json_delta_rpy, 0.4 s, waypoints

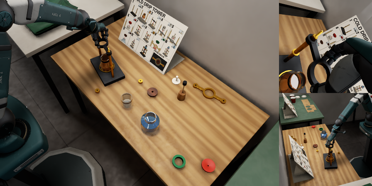R 621 188 223, 3 -10 -99, 90 43 -1, 55, tips 15 12 124, 24 81 125, 7 82 125. Base. Camera 185 -549 966, 39 41 -82, 72 -69 0

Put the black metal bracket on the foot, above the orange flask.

{"arm": {"position": {"x": -0.1, "y": 0.3, "z": -45.9}, "rotation": {"roll": -0.8, "pitch": -0.7, "yaw": 1.2}, "grip": 0.42, "thumb": {"thumb_x": 2.8, "thumb_y": 28.1, "thumb_z": -5.1}, "index": {"index_x": -1.0, "index_y": -13.0, "index_z": -1.0}, "middle": {"middle_x": 0.0, "middle_y": -14.0, "middle_z": -3.4}}}
